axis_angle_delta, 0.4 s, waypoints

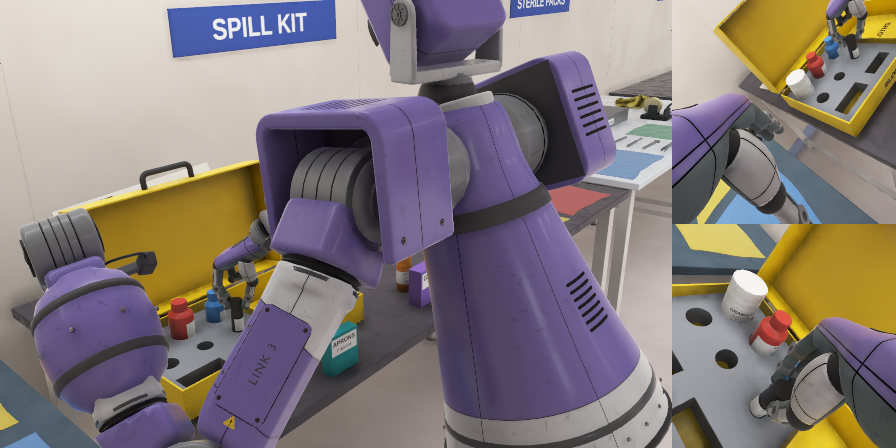R 521 1 101, 3 2 -100, 88 47 3, 16, tips 15 29 124, 24 61 125, 6 59 125, -10 43 56. L 356 340 213, 0 0 -100, -91 42 0, 96, tips 15 12 123, 21 -106 124, 4 -106 125, -13 -107 122. Base. Camera -368 647 649, 65 -68 -35, -73 -68 -4

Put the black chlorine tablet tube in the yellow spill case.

right position: 0.0 0.0 -1.0; gripper: 0.1; thumb: 0.1 1.3 -0.4; index: -0.2 -0.8 -0.3; middle: 0.0 -0.5 -0.2; ring: 0.0 0.0 0.0
left position: 0.0 0.0 0.0
